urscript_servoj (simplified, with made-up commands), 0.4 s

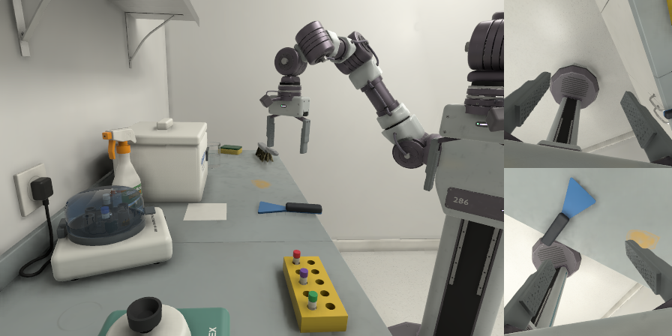R joints -12 145 8 87 -82 54 101, 400 -470 170, 0 0 -100, 0 -100 0, 104. L joints 152 -12 -146 72 -28 76 -172, 514 -25 181, 0 0 -100, 0 -100 0, 104. Torso joints 554. Camera 1106 8 348, -73 -62 -28, -66 75 3
right: servoj([-0.2053, 2.5373, 0.1383, 1.5132, -1.4330, 0.9466, 1.7632])
right: rq_move(0)
left: servoj([2.6489, -0.2095, -2.5492, 1.2639, -0.4853, 1.3276, -2.9993])
left: rq_move(0)
set_torso([0.554])

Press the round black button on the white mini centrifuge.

right: servoj([-0.2071, 2.5588, 0.1252, 1.4882, -1.4453, 0.9710, 1.7329])
left: servoj([2.6558, -0.2148, -2.5583, 1.2440, -0.4814, 1.3524, -3.0027])
set_torso([0.528])
